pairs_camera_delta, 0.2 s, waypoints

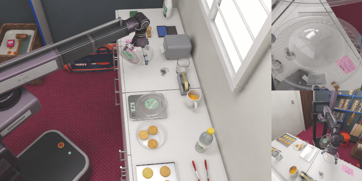R 21 -225 1581, -3 57 82, -45 -74 50, 142, tips 0 -92 139, 80 46 139, -80 46 139. Camera 1337, 3 -57 -82

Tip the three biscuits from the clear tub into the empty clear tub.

position x=-1 y=+16 z=+23 rotation rx=-0.1 ry=+0.1 rz=-0.1 thumb thumb_x=-1 thumb_y=+10 thumb_z=+4 index index_x=-15 index_y=-7 index_z=+7 middle middle_x=+18 middle_y=-11 middle_z=+8
